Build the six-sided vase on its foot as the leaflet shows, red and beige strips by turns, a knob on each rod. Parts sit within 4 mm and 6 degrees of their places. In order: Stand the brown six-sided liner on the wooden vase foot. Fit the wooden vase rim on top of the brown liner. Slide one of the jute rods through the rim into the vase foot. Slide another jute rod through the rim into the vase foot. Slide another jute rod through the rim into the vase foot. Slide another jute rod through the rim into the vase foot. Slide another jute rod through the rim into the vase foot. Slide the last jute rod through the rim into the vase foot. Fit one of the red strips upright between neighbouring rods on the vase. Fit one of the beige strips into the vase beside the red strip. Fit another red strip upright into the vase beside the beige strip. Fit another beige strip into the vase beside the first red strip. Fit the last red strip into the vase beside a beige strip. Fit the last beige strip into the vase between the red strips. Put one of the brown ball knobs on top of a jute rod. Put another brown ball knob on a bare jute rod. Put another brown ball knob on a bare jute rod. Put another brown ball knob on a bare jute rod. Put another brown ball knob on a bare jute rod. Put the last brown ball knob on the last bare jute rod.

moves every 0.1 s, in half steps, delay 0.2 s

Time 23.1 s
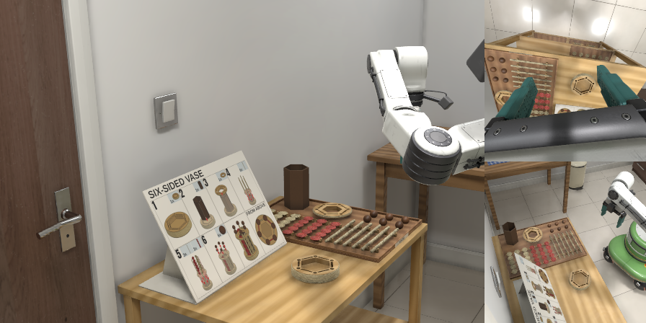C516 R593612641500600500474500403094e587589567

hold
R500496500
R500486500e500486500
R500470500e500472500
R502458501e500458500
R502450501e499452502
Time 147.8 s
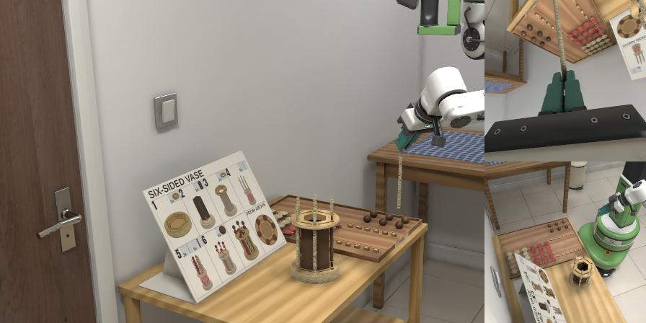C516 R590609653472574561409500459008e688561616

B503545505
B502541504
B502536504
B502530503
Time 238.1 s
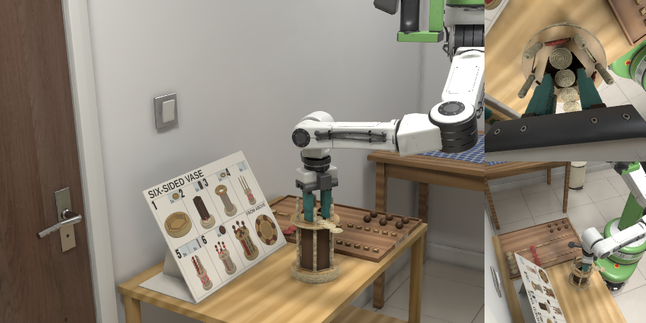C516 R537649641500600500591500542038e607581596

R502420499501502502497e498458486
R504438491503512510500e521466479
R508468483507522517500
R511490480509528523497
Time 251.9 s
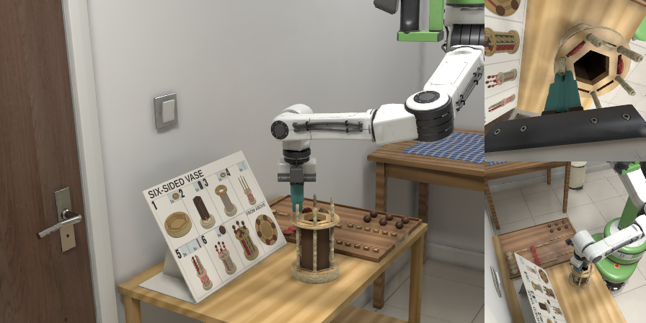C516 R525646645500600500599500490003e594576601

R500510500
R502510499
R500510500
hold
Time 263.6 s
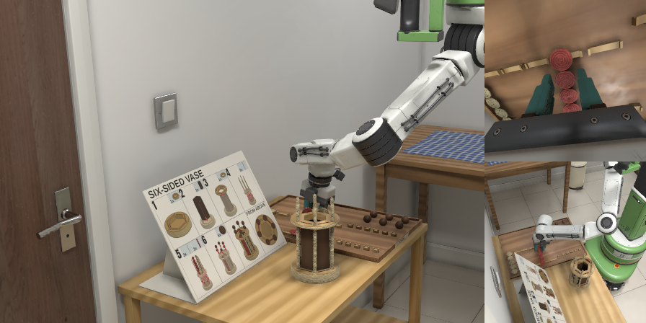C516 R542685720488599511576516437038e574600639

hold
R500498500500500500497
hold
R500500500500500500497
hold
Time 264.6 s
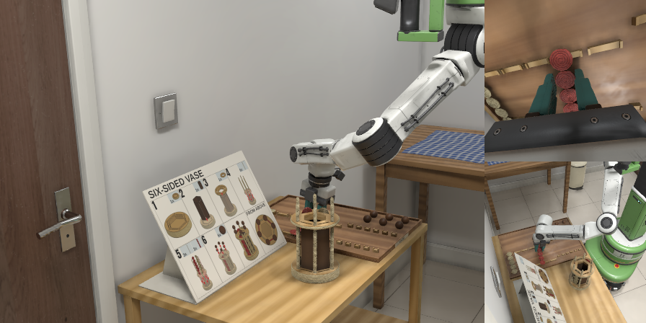C516 R542683720488599511576516437031e573599638

R497418474499486498500e496464464
R496410457499476496500e503462453
R497410445498470494500e508462450
R497408438500466494500e512460449
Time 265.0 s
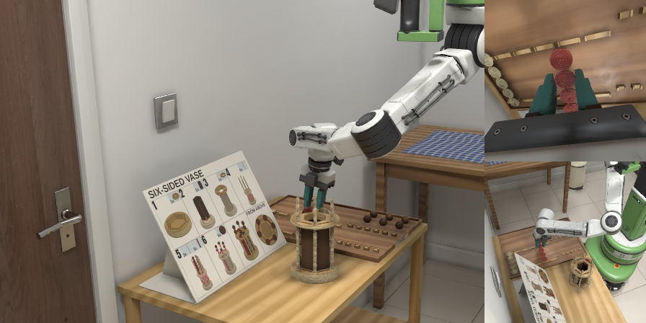C516 R542667715488599509582515445031e572592631

R497408438500466494500
R496412435498464494500
R495416431498464494500
R495426424498464494500e525462451
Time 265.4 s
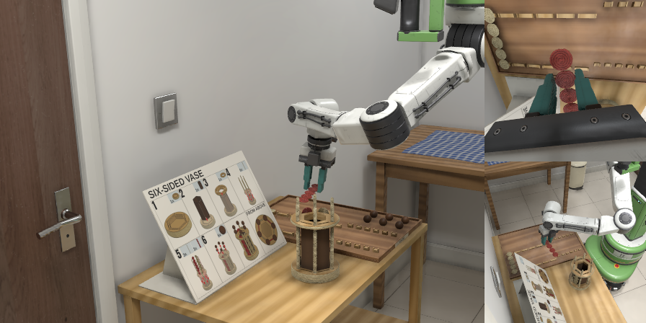C516 R541650703489599507592512464031e575586623

R495438416498464492500e533462447
R494454406498462492500e543470446
R494466400498462494500e553482447
R494482393498464494500e560488449
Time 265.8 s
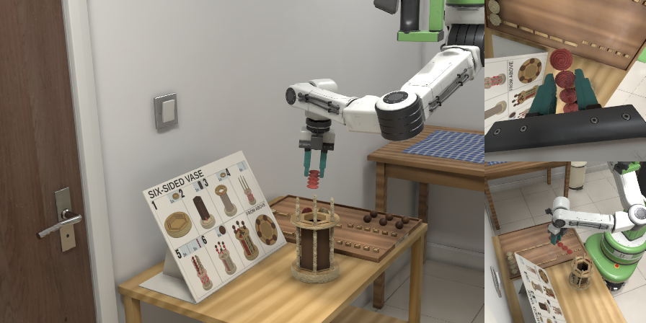C516 R539634683493600503600507494031e583577609

R494492391498466494500e561490453
R495500389498466494500e561492459
R494502391498466494500e557494465
R495504402498468494500e548492472
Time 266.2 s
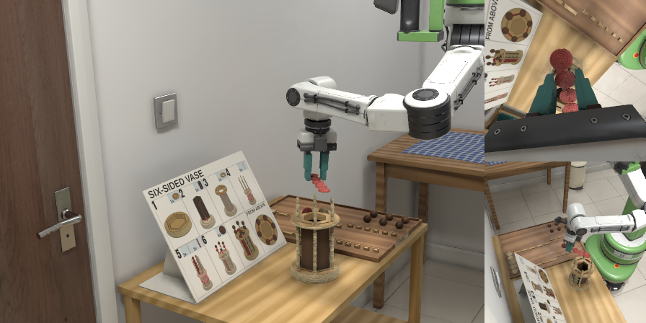C516 R538632660497600501598503520031e596575599

R497508418499474496500
R498512444499482498500
R497514470499490498500
R498510486
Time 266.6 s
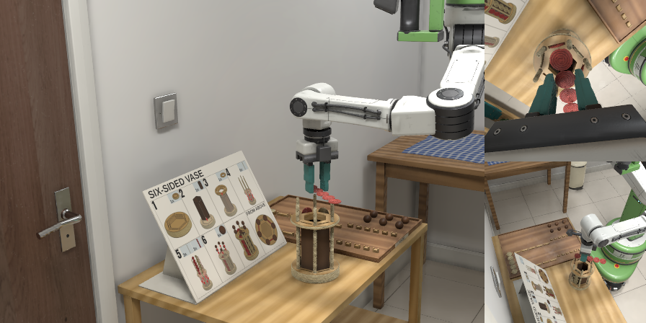C516 R537634643499600500592500539031e605574595

hold
hold
hold
R500514500500498500500
R500530500
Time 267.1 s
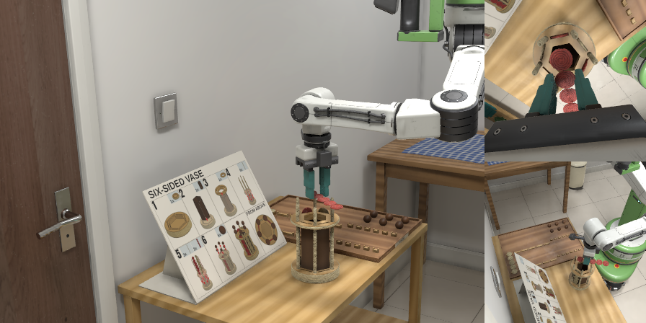C516 R537635641500600500592500540031e606575594

R498544501
R498550501
R500546500e504518505
R502534499
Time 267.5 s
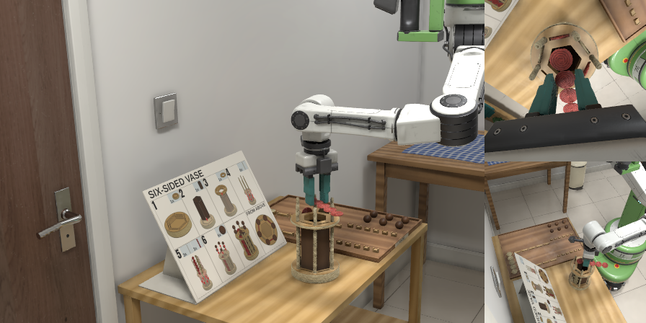C516 R537642641500600500591500541031e606580596

R500522500
R500516500500500500507
R500508500
hold
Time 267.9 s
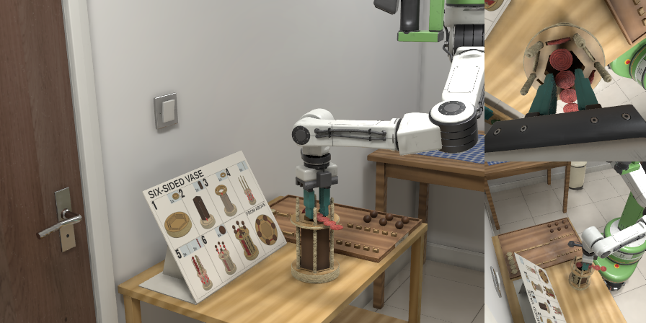C516 R537649641500600500591500541031e606582597

hold
hold
hold
R500496500
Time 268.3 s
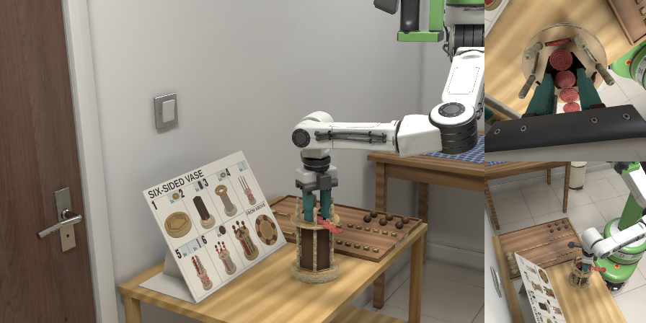C516 R537650641500600500591500541038e607582597

R500482500
R500460500
R500434500
R501420498501502502497e499456484
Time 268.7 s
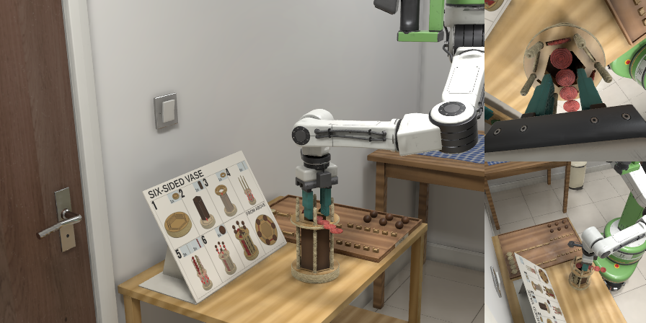C516 R537646641500600500591500541038e606581596

R505438490503512510500
R508468483507522517500
R511490480509528523500
R510498478509528523497
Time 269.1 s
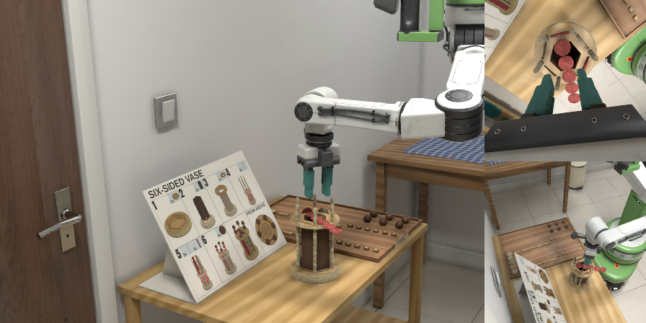C516 R538633639494600503594505533035e611575592

R510502478509528523500
R510502478509528523497
R510502478509530524500
R510502478509530524497
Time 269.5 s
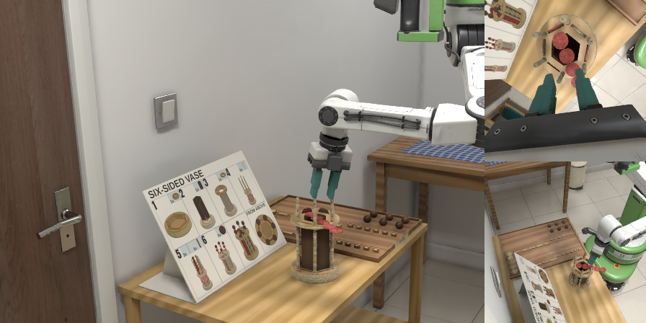C516 R540633634478597512597520514029e626579590

R510502478509528523500e566520504
R510500478509528523497
R510500478509528523500
R510502478509530523497
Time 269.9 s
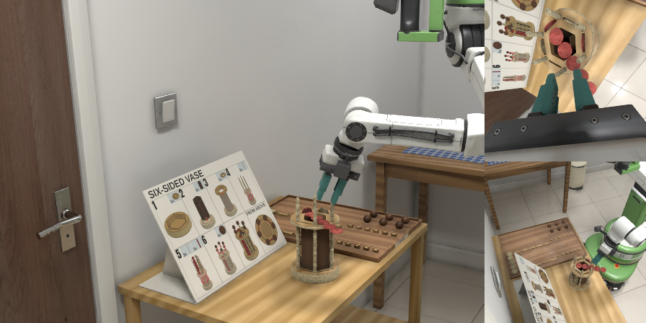C516 R542634630466591524593537495023e641584591

R510502478509530523500
R510502478509528523500
R510502478509528523500
R510502478509530523500
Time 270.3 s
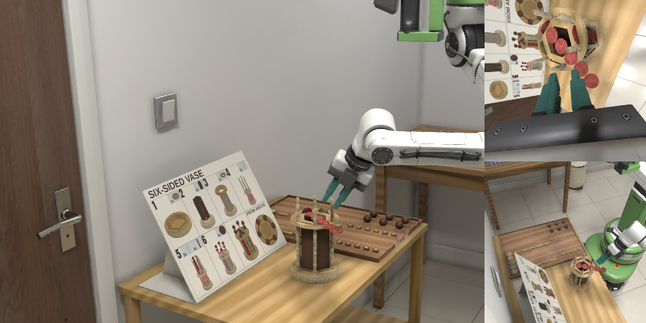C516 R544634625459583536584550480020e649589594

R510502478509530524500
R508502479509530524497
R509506481509528523500
R509508481509528523500
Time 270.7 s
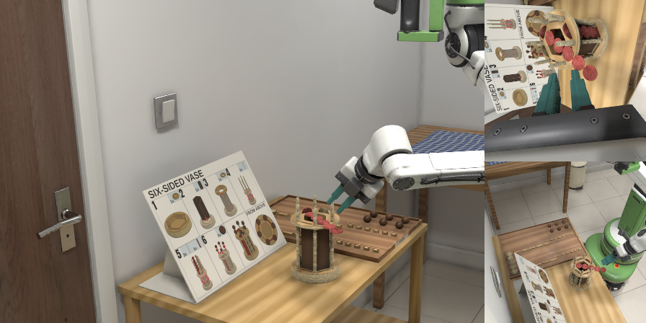C516 R546635620454571553566567466020e655598600

R509512481509530523500
R508518483509530523500
R508522483509530523500
R508522483509528523500
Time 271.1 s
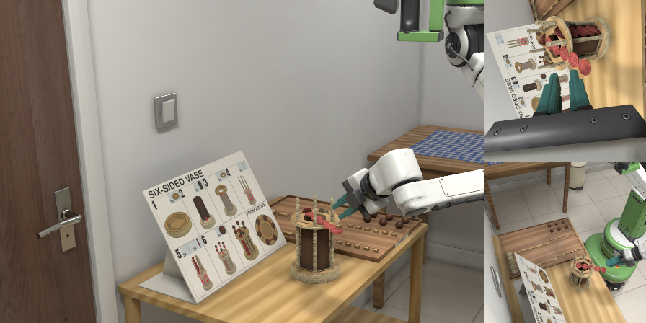C516 R548637616456560567545579459017e652604603

R506520486506526521500
R505518488505522517500e472500498
R506514492504516513500e478498496
R503508495502510508500
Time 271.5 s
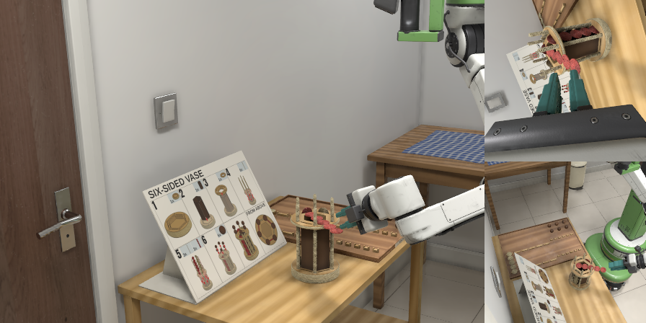C516 R550642613462549578524587457017e646606604

hold
R500500500500502500500
R502500499
hold
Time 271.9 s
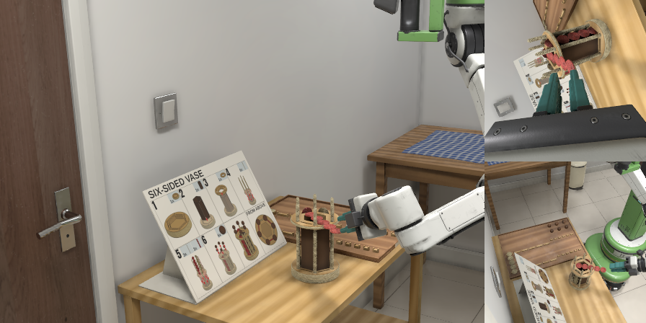C516 R550643612464547581519588457017e644605604

hold
R500504500507500502500
R498508501512500507500
R499512502520500511500
R499514502527500513500
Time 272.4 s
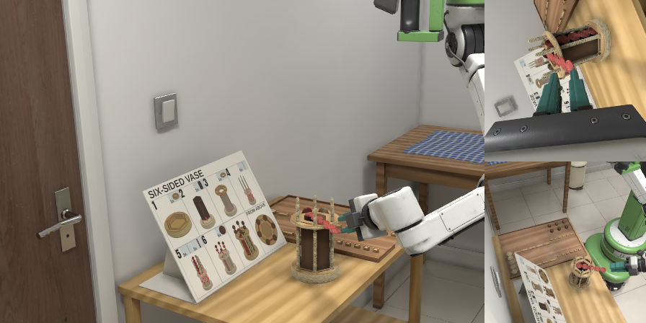C516 R550644612464544582518590460017e642607605

R497518503533500513500
R497518503533500513500
R497516505529500513500
R496512507524500512500
